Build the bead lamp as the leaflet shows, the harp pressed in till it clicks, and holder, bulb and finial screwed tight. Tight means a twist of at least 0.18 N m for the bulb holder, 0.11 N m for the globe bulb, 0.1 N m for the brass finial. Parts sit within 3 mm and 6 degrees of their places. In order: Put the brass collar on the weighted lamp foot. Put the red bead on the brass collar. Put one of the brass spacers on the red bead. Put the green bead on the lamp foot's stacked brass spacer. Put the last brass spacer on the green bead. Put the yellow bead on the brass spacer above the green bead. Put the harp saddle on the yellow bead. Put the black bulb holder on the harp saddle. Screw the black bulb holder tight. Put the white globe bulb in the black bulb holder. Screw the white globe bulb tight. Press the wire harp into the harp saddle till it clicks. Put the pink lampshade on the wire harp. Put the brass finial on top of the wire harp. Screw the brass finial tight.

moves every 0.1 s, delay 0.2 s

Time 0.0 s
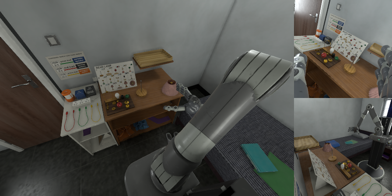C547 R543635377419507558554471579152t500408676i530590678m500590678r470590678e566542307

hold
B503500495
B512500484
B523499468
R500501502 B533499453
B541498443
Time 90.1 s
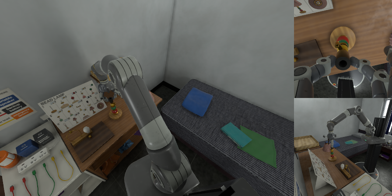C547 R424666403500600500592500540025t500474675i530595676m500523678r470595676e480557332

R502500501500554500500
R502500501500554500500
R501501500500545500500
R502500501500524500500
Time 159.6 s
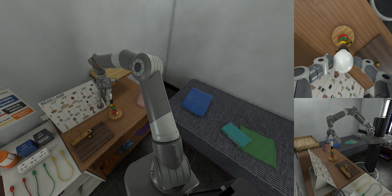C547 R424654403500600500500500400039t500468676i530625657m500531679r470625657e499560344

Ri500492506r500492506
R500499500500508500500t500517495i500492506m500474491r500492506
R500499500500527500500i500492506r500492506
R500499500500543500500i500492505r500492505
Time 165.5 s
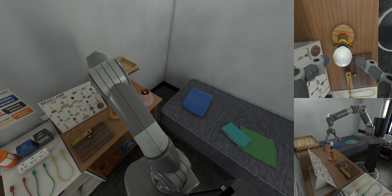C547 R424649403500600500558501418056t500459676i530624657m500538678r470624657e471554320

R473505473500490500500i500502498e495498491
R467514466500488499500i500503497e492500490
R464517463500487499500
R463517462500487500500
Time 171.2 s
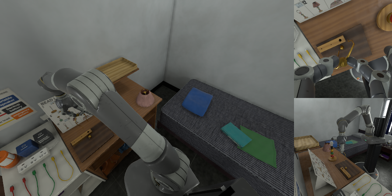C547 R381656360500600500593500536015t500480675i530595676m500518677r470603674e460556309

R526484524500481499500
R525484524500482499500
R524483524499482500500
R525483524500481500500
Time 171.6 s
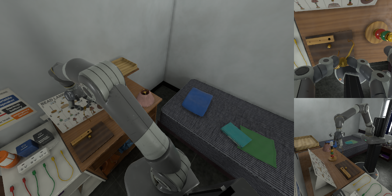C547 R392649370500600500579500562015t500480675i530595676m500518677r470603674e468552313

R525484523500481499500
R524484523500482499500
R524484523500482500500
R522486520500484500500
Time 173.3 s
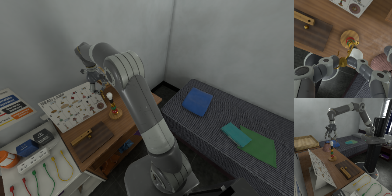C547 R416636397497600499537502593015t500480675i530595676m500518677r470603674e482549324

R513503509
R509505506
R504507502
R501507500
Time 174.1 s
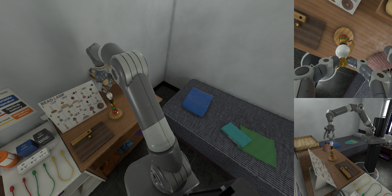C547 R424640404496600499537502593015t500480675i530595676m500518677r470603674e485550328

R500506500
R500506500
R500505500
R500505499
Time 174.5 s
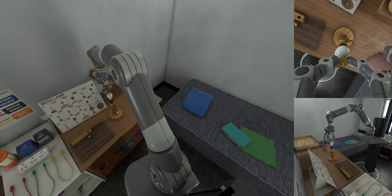C547 R424644404496600499537502593015t500480675i530595676m500518677r470603674e485551328

hold
hold
R501501500
R501499500
R500499500
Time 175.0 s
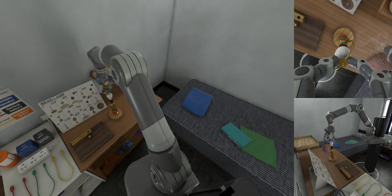C547 R424644404496600500537502593014t500480675i530595676m500518677r470603674e484551328

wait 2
Rt500511496m500482493r500503498
Rt500501500m500499500r500501500
Rt500499500m500501500
Rt500497500m500502500
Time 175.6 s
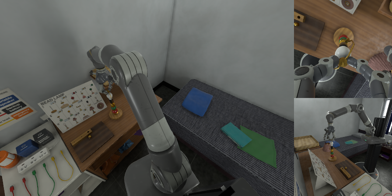C547 R424644404496600500537502593015t500480675i530595676m500518678r470602674e485551328

Rt500496499m500503499r500500501
Rt500492500i500509496m500508500r500506496
Rt500491500i500516492m500509500r500514490
Rt500493501i500521488r500515490
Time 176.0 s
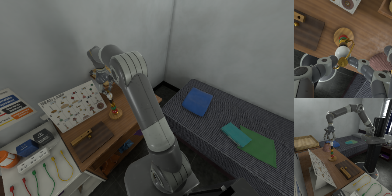C547 R424644404496600500537502593022t500476675i530595676m500522677r470602674e485551328

Ri500518488r500514490
Ri500513490r500510492
R501493500i500508493
R501481500t500499500i500505496e506496499
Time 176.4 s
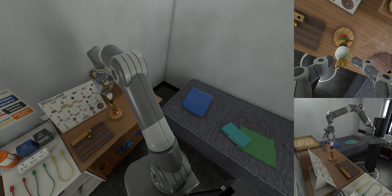C547 R424644404496600499537502593038t500468676i530618663m500530678r470620661e485551328

R501469500r500502498
R501462501i500501499
R504468503500501501500
R510484505501505501500i500500499r500503497
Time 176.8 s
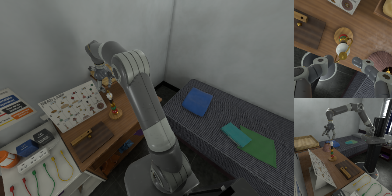C547 R424634404496600500537502593039t500468676i530625657m500530678r470623658e486549327

R520501510502509501500i500504496
R528514515502514501500i500505496
R535522519503517502500
R538525520504518502500i500503497
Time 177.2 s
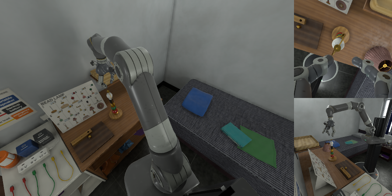C547 R430629407494600503546500589039t500467676i530621660m500530678r470622659e489547325

R538525519505518501500
R538525519505518501500
R538526520505518501500
R539525520505519500500
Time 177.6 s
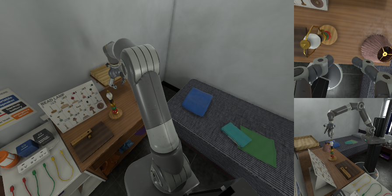C547 R447641416494599510569497573039t500467676i530625657m500530678r470622659e494545325

R539525520505519500500
R537526520505518500500
R538526520505518499500
R538525520505518499500
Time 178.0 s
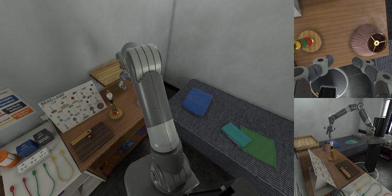C547 R464652425497598518586493550039t500467676i530625657m500530678r470622659e496545327

R538525520505518498500
R538526520504518498500
R537526521504518498500
R538526521505518497500
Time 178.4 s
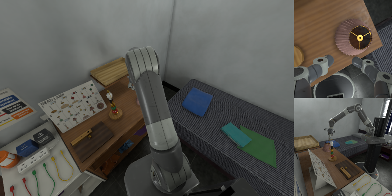C547 R481663434505597524597489524039t500467676i530625657m500530678r470622659e496549332

R538525520505518497500
R536524520504518497500
R532522518504515497500e496521517
R524517514503511497500
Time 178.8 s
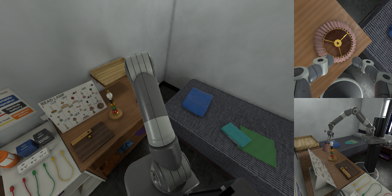C547 R498675444515595526599486495039t500467676i530625657m500530678r470622659e493557340

R515510508502507498500
hold
hold
R500499500
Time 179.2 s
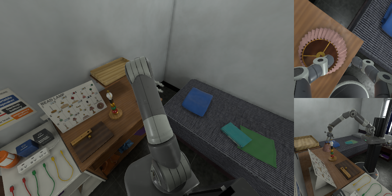C547 R507681449522594526596483480039t500467676i530625657m500530678r470622659e492565346

hold
Rt500508500m500492500r500503498
Rt500503499i500499501m500495499r500502498
Rt500513496i500494505m500481494r500499501
Rt500504500i500500501m500496500r500501499
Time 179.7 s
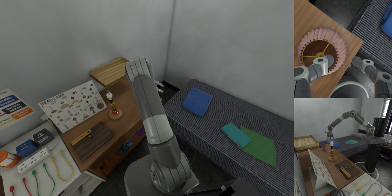C547 R507681449522594527596483480036t500469676i530625657m500529678r470623659e492565346

hold
Rt500500502m500504503
Rt500506498i500499501m500490497r500501499
Rt500516494i500494505m500475489r500498502
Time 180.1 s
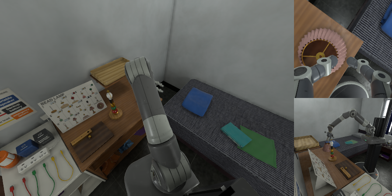C547 R507681449522594527596483480020t500476675i530623658m500519677r470623659e491565346

Rt500503499i500501500m500497499r500503497
Rt500496503m500511505r500504496
R500505500
R500515501500501500500t500495502i500502498r500505496
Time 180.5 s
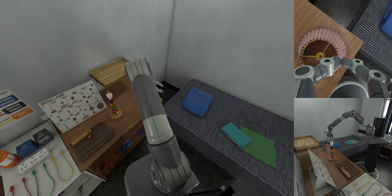C547 R507681449522594527596483480000t500484672i530621660m500506672r470620661e491565346

R499522501r500503497
R499522501m500501500r500504497
R500517500
R501513500r500501499
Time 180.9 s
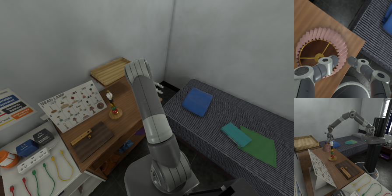C547 R507687449523594526596483479019t500478676i530624657m500520678r470623658e491568348

R500508500
hold
R500501500r500502498
R500500500r500503497
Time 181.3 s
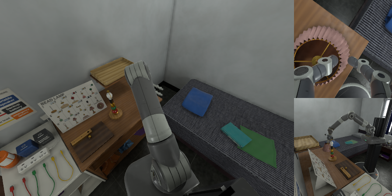C547 R507693449523594526596483479020t500477676i530625657m500520678r470623658e490571350

hold
Rt500504500m500495500r500502498
hold
Rt500504500m500495500
Rt500504500m500494500
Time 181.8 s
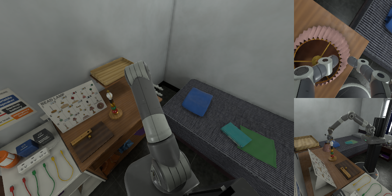C547 R507693449522594527596483479016t500479676i530625657m500518678r470622659e490571350

Rt500504500m500495500
Rt500504500m500494500
Rt500504500m500494499
Rt500499500m500498499
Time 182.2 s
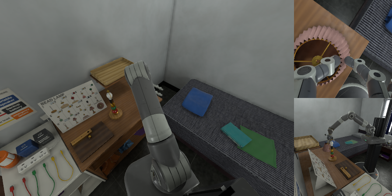C547 R507693449522594527596483479005t500483676i530625657m500512678r470622660e490571350

Rt500504498i500498502m500492496r500502498
Rt500509496i500493506m500485493r500498502
Rt500513494i500493506m500481490r500494505
Ri500492506m500482492r500492506
R500493500i500492506r500492506
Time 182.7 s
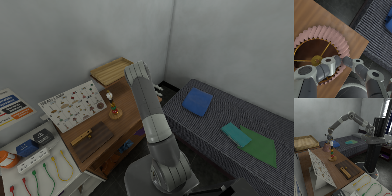C547 R507693449523594527596483479000t500485675i530621660m500508677r470620661e490571350

R500481500t500512495i500492506m500483492r500493505
R500466500i500492505r500493505
R500454499i500492505r500494504
R499447498i500492505r500497502
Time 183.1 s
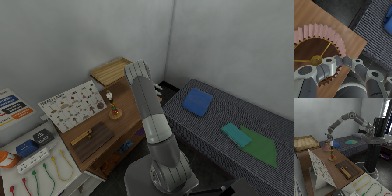C547 R507687449523594527596483479000t500486675i530611667m500508677r470610668e490569349

R496445497i500492505
R492445495500499500500i500492504r500499500
R488447492500498499500e504478480
R484449489499497499500i500496502r500498501
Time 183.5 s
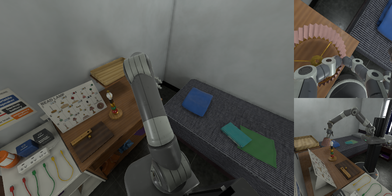C547 R505664448522594527596483479000t500486675i530602673m500508677r470606671e492559341

R479451486499496499500i500497501r500496502
R474454483499496499500
R470458480499495499500
R468461478499494498500r500496502
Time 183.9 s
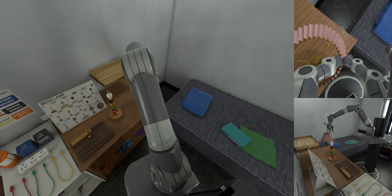C547 R498642443522593528597482484000t500486675i530596676m500508677r470603673e493549331

R465465476499494498500
R463467474499493498500
R462469474499493498500r500497501
R462469474500493498500
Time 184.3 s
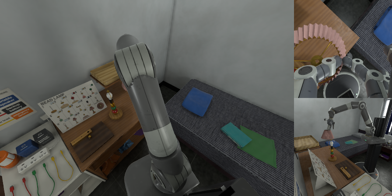C547 R483625433521593530598480493000t500486675i530595676m500508677r470599675e491542320

R461469474500493498500
R461469474499493499500r500498501
R462469474499493499500
R463469474500493498500
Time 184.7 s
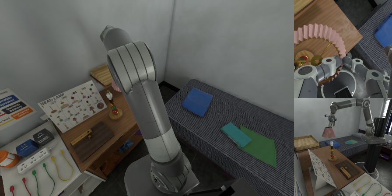C547 R467611421521592533597477504000t500486675i530595676m500508677r470596676e491537309

R462469474500493498500
R462471475499494498500
R464475476499494498500
R470490480500494499500
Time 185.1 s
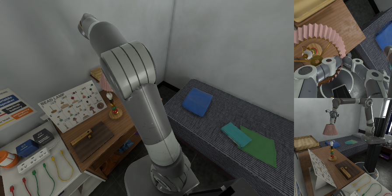C547 R450597410519592535596474514000t500486675i530595676m500508677r470595677e489535303

R479509485500496500500
R488529492500498500500
R495543498
R499548499
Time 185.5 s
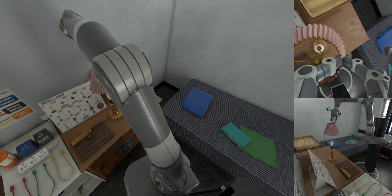C547 R438597402518591536594473521000t500486675i530595676m500508677r470594677e487535300

R500546499
R500545500
R500545500
R500541500
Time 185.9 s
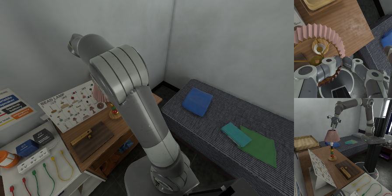C547 R438617402519591536594473521000t500486675i530595676m500508677r470594677e485536300

R500532499
R501520499
R500508500
R500501500
